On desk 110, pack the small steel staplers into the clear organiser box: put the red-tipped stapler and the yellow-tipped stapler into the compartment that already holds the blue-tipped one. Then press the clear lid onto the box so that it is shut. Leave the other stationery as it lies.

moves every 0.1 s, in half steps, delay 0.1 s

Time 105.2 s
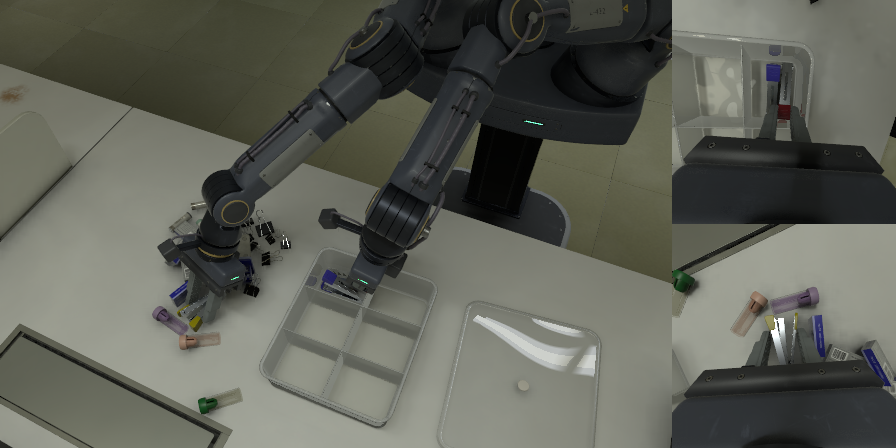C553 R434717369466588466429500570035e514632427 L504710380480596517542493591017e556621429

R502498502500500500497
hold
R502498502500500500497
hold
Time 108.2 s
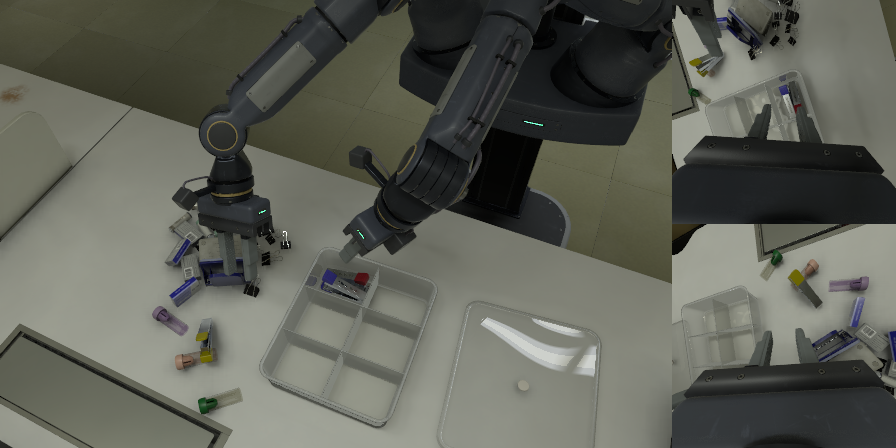C553 R458693373505584447414530540033e513601436 L501684377456589514573525564036e565599429

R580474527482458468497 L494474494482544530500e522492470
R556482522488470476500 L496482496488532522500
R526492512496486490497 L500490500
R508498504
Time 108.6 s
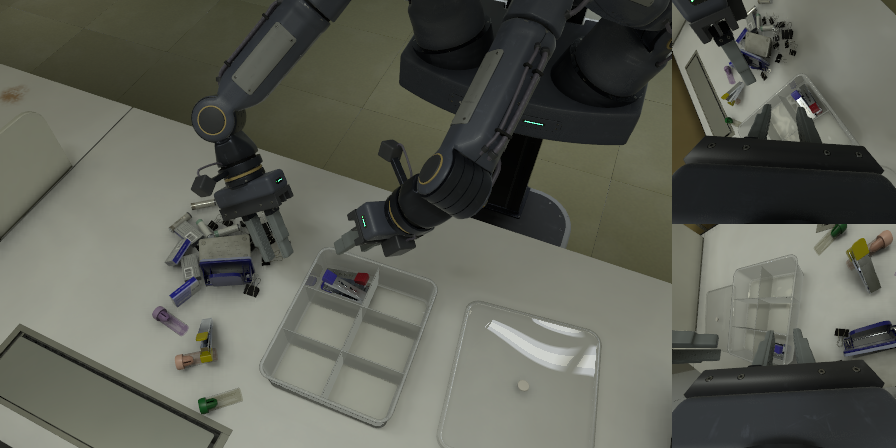C553 R472688377535574442414550513027e506597442 L499680376444581519580546539036e569597424

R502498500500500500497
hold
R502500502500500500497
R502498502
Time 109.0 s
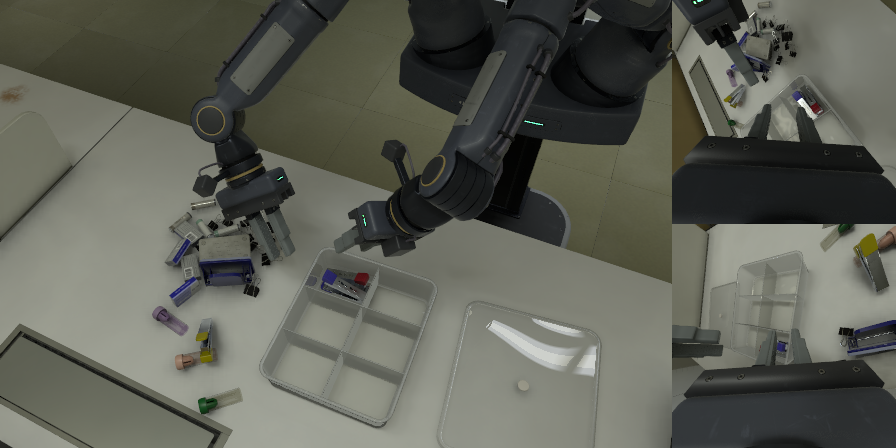C553 R473688378536573443415551511021e506597442 L499679376444580519580547538036e570596424

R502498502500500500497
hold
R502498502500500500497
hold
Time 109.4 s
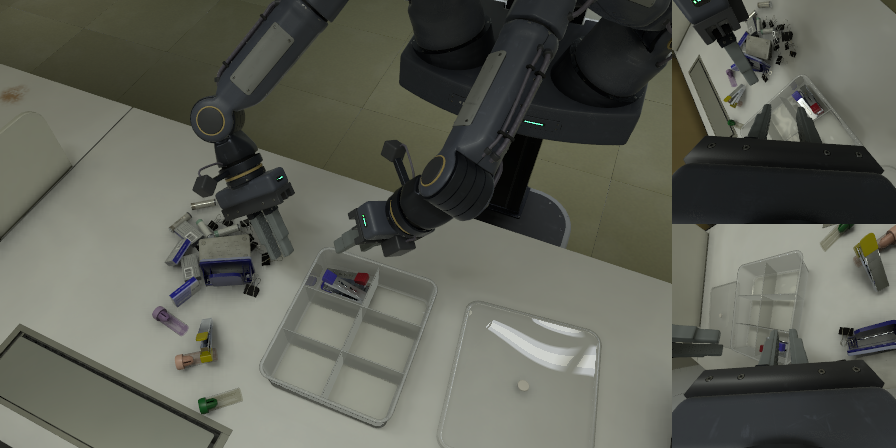C553 R473688378537573443415551511015e505597442 L499679376444580519580547538036e570596424

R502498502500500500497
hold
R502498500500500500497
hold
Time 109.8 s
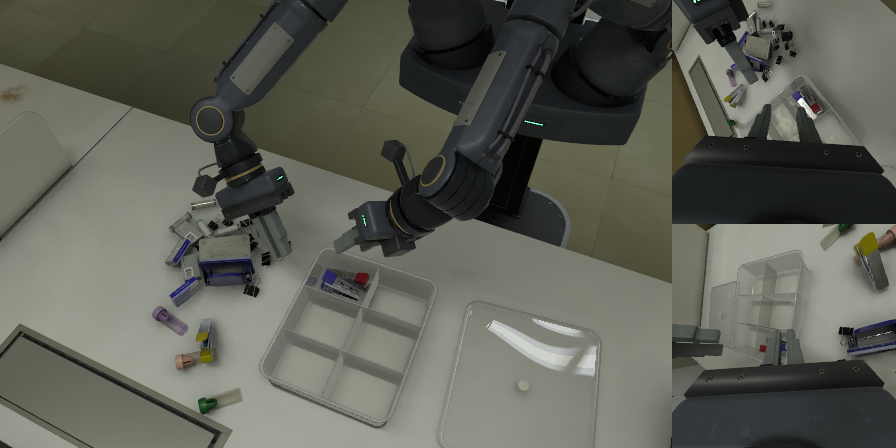C553 R473688378537573443415551511000e505597442 L499679376444580519580547538036e570596424

R502498500500500502532
R478502494496494512500
R448506484492488524500
R420512477488482534500
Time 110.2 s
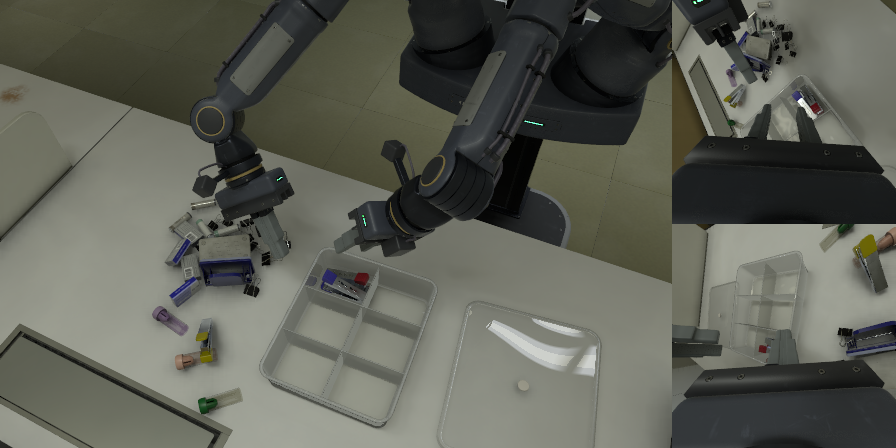C553 R471688377535574443413549510000e505597442 L499679376444580519580547538036e570596424

R410512471488478540500
R402514469486478544500
R402512469486478544500
R414518473488480538500
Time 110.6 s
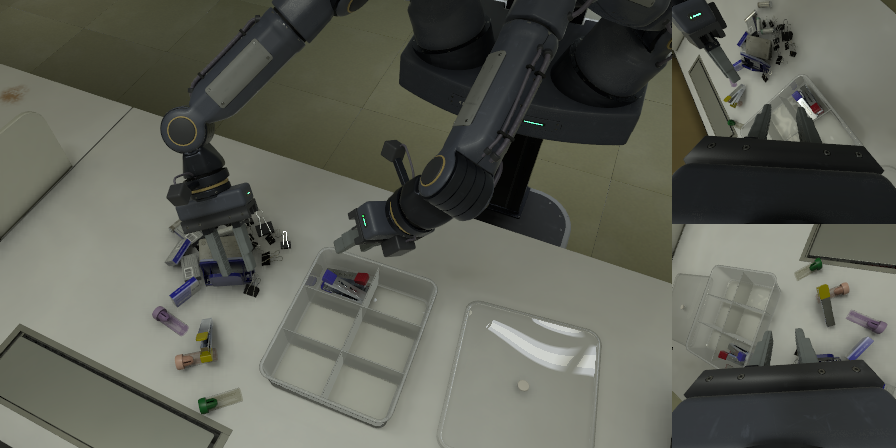C553 R453691371524577441403524493032e498607441 L499679376444580519580547538036e570596424

R426524477490484532500
R456536486492490520500e476560498
R482542496496496510500
R500532500
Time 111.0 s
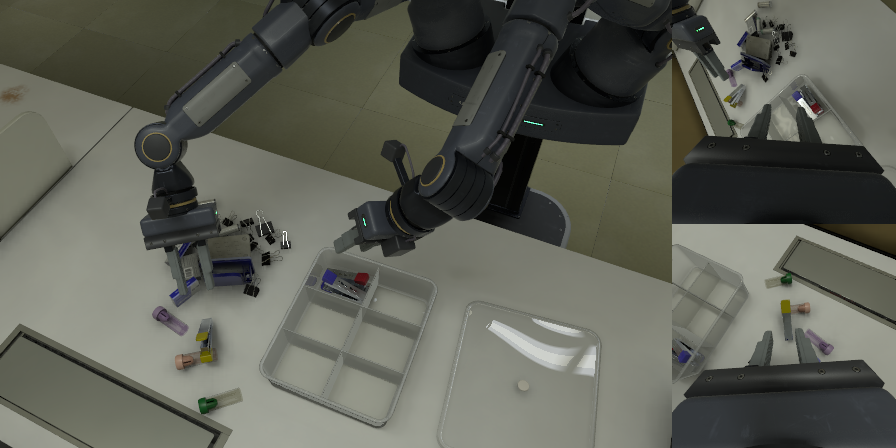C553 R437698366514577438402501480032e490621441 L499679376444580519580547538036e570596424

hold
hold
hold
R506516486
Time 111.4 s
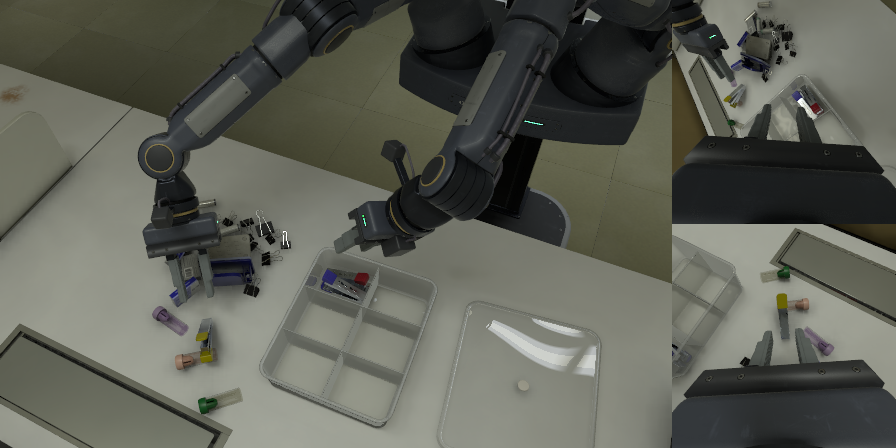C553 R437701366513577438402501480032e490622441 L499679376444580519580547538036e570596424

R510534472500502502500
R512544466
R510538468500502502500
R506534474
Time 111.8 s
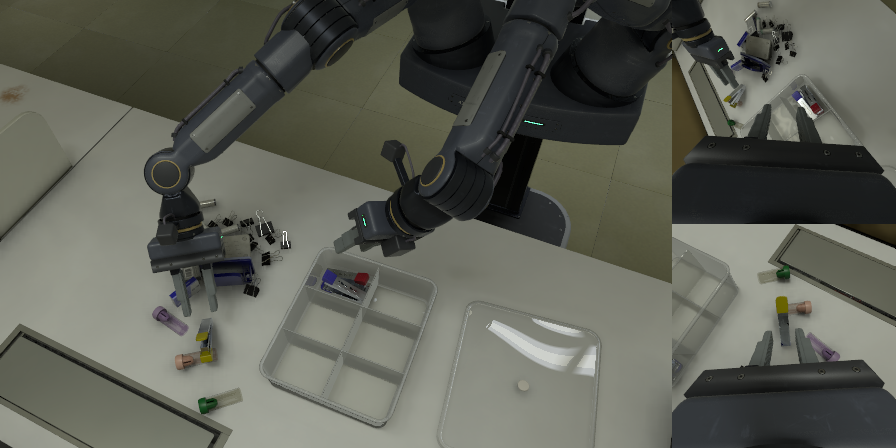C553 R439708361512577438402500481032e490631439 L499680376444580519580547538036e570596424

R508530476
R506522482
R504514488
R504506494
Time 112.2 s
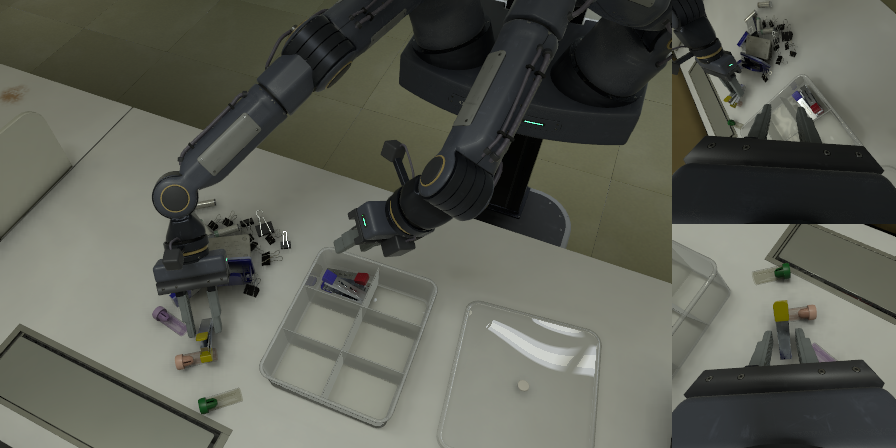C553 R439714356512578438402500481032e488640440 L499679376444580519580547538036e570596424

hold
hold
R504496502498500500494
hold
